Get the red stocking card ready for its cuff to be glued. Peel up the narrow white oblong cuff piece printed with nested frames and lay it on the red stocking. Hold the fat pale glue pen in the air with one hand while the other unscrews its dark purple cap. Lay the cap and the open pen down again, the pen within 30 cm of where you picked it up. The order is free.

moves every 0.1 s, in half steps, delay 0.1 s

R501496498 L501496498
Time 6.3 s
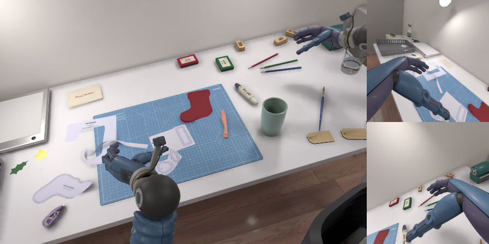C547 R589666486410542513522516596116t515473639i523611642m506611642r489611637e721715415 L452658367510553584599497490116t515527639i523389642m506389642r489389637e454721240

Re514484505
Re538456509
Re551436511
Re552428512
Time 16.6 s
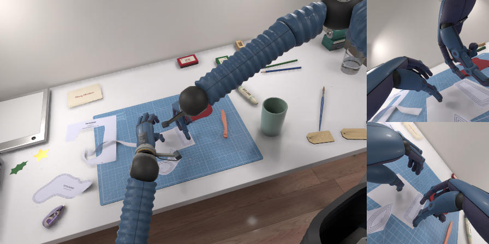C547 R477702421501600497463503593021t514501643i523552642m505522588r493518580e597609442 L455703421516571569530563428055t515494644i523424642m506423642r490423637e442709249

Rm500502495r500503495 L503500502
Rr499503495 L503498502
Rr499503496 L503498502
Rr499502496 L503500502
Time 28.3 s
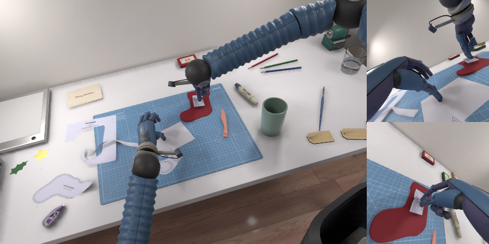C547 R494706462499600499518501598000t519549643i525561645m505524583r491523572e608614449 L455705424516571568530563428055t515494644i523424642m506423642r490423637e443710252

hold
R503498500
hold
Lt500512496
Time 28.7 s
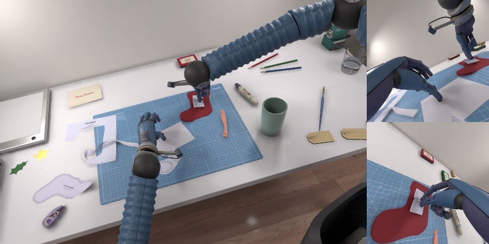C547 R494706461500600499519501598000t519549643i525561645m505524583r491523572e608614449 L455705424516571568530563428055t515493644i523424642m506423642r490423637e443710252

hold
R502500501
R503504502
R504508501 Lt500513496
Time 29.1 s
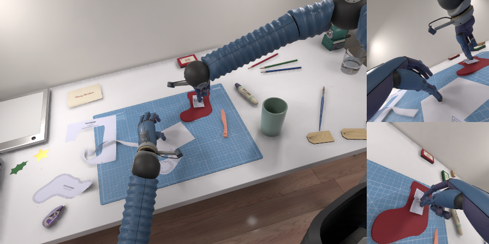C547 R494707462500600499519501598000t519549643i525561645m505524583r491523572e608614449 L455705424516571568530563428055t515493644i523424642m506423642r490423637e443710252

R504510501
R503510500 Lt499513496
R501508498
R501508498
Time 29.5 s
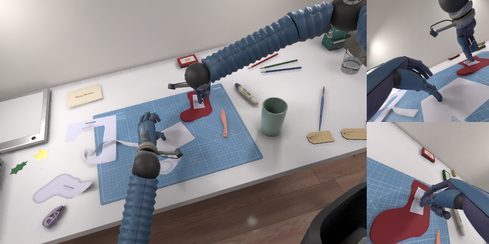C547 R494709462500600499519501598000t519549643i525561645m505524583r491523572e608616449 L455705424516571568530563428055t515494644i523424642m506423642r490423637e443710252

R503496500
R503496500
L503508502
Lt500513496
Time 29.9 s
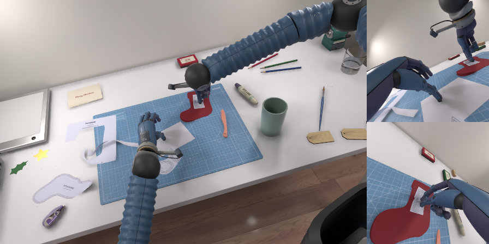C547 R494709462500600499519501598000t519549643i525561645m505524583r491523572e608616449 L455705424516571569530563428055t515494644i523424642m506423642r490423637e443710252

hold
hold
Rt500489500
Rt497467501 L504508501
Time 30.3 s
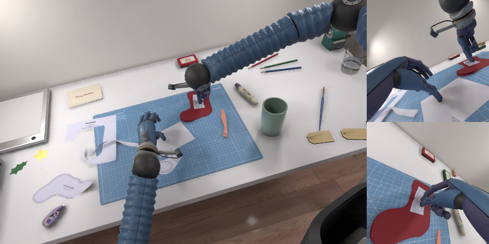C547 R494709462500600499519501598000t519549643i525561645m505524583r491523572e608616449 L455705424516571568530563428055t515494644i523424642m506423642r490423637e443710252

Rt496466501
Rt496474500
hold
hold
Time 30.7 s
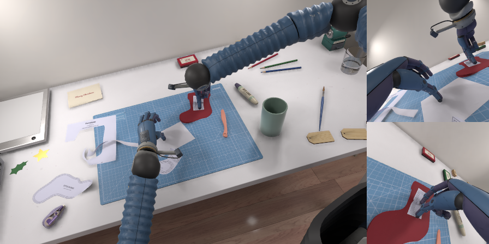C547 R494709462500600499519501598008t516515644i523552642m505524583r491523572e608616449 L455705424516571568530563428055t515494644i523424642m506423642r490423637e443710252

hold
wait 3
R501500498
R501502498
R503504500
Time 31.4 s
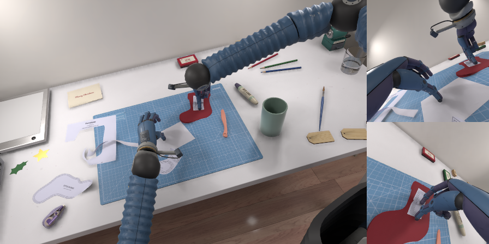C547 R494709462500600499519501598009t515514644i523552642m505524583r491523572e608616449 L455705424516571568530563428055t515494644i523424642m506423642r490423637e443710252

hold
R503502500
R503502500500498500500
hold
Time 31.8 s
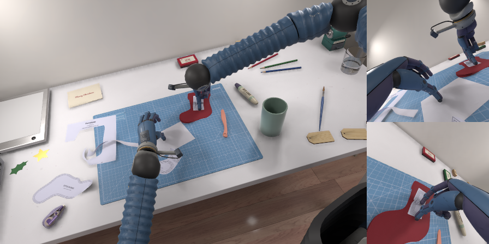C547 R494710462500600499519501598009t515514644i523552642m505524583r491523572e608616449 L455705424516571569530563428055t515494644i523424642m506423642r490423637e443710252

R503502500500500500500
hold
hold
Ri499509499
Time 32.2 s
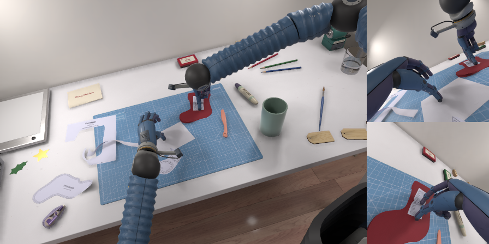C547 R494710462500600498519502598009t515514644i523552642m505524583r491523572e608616449 L455705424516571569530563428055t515494644i523424642m506423642r490423637e443710252

hold
Ri500509500
Ri501511501
hold
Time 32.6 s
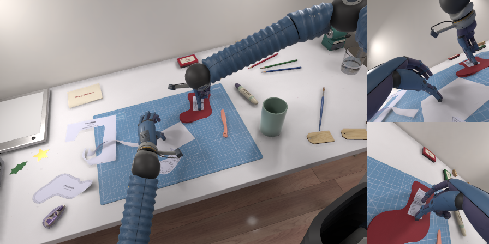C547 R494710462500600498519502598014t515514644i522561641m505524583r491523572e608616449 L455705424516571568530563428055t515494644i523424642m506423642r490423637e443710252

hold
hold
Lt499512497
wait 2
R501504498500500500500
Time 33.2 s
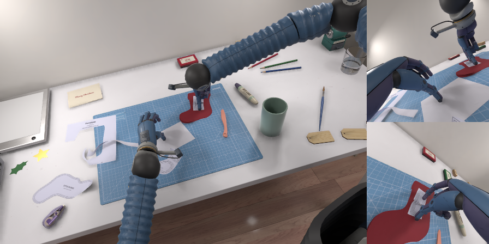C547 R494710462499600498519502598018t515514644i523569642m505524583r491523572e608616449 L455705424516571569530563428056t515494644i523424642m506423642r490423637e443710252

hold
R503506500497500500500
Rt500498500
hold
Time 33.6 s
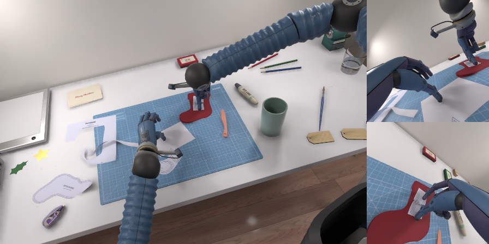C547 R494710462499600497519503598018t515514644i523569642m505524583r491523572e608616449 L455705424516571569530563428056t515494644i523424642m506423642r490423637e443710252

hold
hold
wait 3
Ri500514501
hold
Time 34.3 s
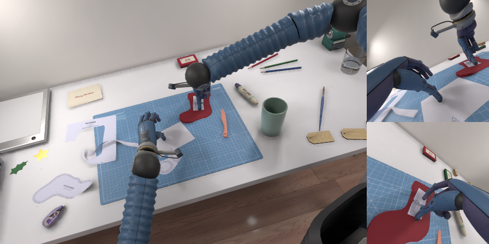C547 R494710462499600497519503598018t515513644i523569642m505524583r491523572e608617449 L455705424516571569530563428056t515494644i523424642m506423642r490423637e443710252

hold
Lt500511496
hold
hold
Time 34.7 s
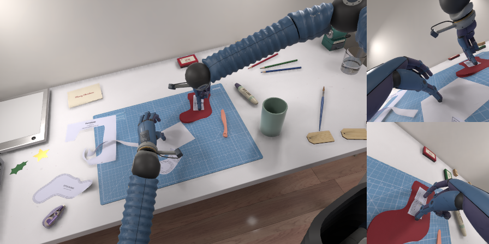C547 R494710462499600497519503598022t515514644i522577642m505524583r491523572e608616449 L455705424516571569530563428055t515494644i523424642m506423642r490423637e443710252

Lt500511497
hold
hold
Ri500518501
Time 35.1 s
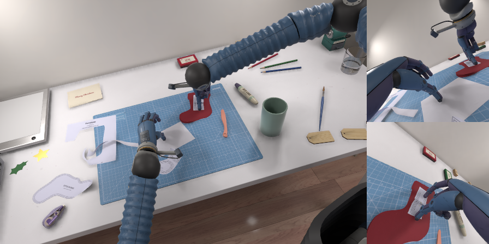C547 R494710462499600497519503598022t515514644i522578642m505524583r491523572e608616449 L455705424516571569530563428055t515494644i523424642m506423642r490423637e443710252

hold
Ri501518500
hold
R503506502497500500500
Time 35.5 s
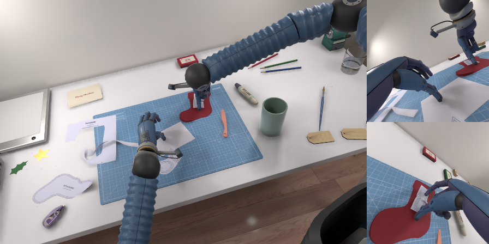C547 R494710462499600498519502598028t515514644i522590642m505524583r491523572e608616449 L455705424516571569530563428055t515494644i523424642m506423642r490423637e443710252

hold
hold
hold
hold
R504474501t499492499i500481500m501526546r498518546 L504482501
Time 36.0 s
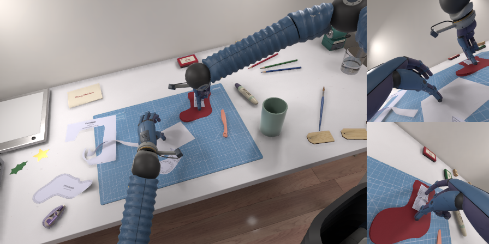C547 R494710462499600497519503598029t515513644i523591642m505524583r491523572e608616449 L455705424516571569530563428055t515494644i523424642m506423642r490423637e443710252

R512446504498504499500t499489499m501547557r498549564 L507454505500502500500
R533438509497516500500t499491499i500484499 L517436514499512504500t499506498
R558452511499530502500t500497500i500499500 L527440521497524508500t500496500
R572474516499536502500i500504500m500515505r500516505 L532456527495530511500t500494501
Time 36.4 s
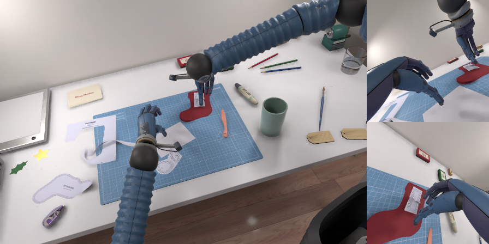C547 R500700463498600497530504595054t514503643i523574642m506569639r489571635e614611450 L459696427520573566522562425061t515500643i523424642m506423642r490423637e437701257

R573488517498538499500r500508502 L531468529495532511500t500494501
R572496519498538499500t500501500 L531476529496532509500
R572496516498538499500 L531476529496532509500
R570494515498536499500 L533474530496534509500
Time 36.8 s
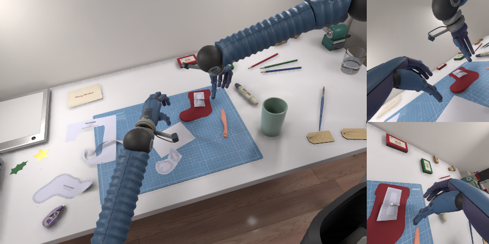C547 R515699467497600496554505584059t515504644i523578642m506578642r489578637e623611453 L465691433528577558500560420056t515494644i523424642m506423642r490423637e429684265

R572494516498536499500 L534472531497534508500
R572496516498536499500 L534474531498534506500e504502567
R572496516498538499500 L534476531500534507500e511514571
R567496516498536499500e531494505 L534476531500532507500
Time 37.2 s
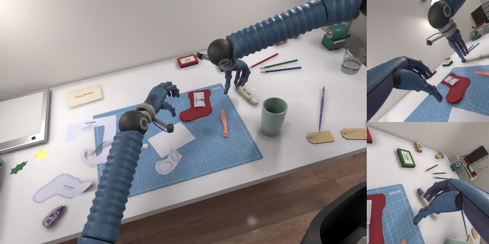C547 R530698471496600496575505566058t515505644i523578642m506578642r489578637e633611456 L472686439537579549477559422055t515494644i523424642m506423642r490423637e429682278

R565496516498534499500e526474498 L532478527499530504500
R557494513500528500500e520472497 L527480521499526504500
R543494508500522500500e514492500 L520484517500518503500
R525498503 L513492509500510503500
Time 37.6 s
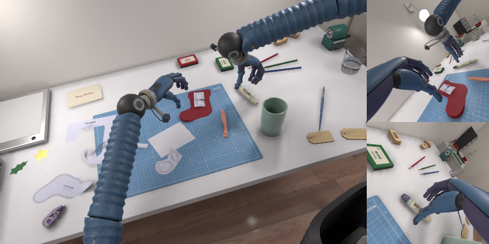C547 R541698473495600497587505549058t515505644i523578642m506578642r489578637e639606456 L478683444543580541461558428055t515494644i523424642m506423642r490423637e432685290

L505494503500504500500
hold
hold
hold
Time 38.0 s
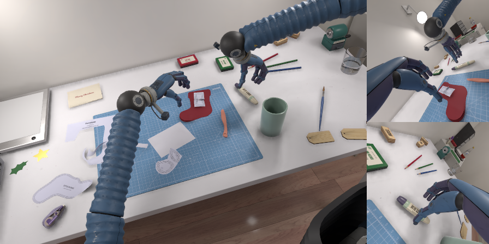C547 R542698474496600497588505548058t515505644i523578642m506578642r489578637e640606456 L478682444544580540460558429055t515494644i523424642m506423642r490423637e432685291

hold
hold
R503496500
hold
hold
R503498500500502500500
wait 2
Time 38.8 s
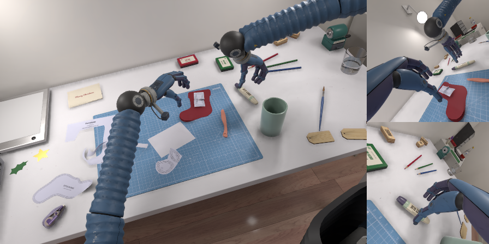C547 R542698474496600497588505547058t515505644i523578642m506578642r489578637e640606456 L478682444544580540460558429055t515494644i523424642m506423642r490423637e432685291

R505518493t500503500i500497500m500497500r500497500 L513486506500508503500
R506538487502502501500t500504500i500495500m500495500r500495500 L523476516499518504500
R505550489t500504500r500495500 L530472523500526503500
R505546493t500505500i500495500m500495500r500495500 L530476526500528503500
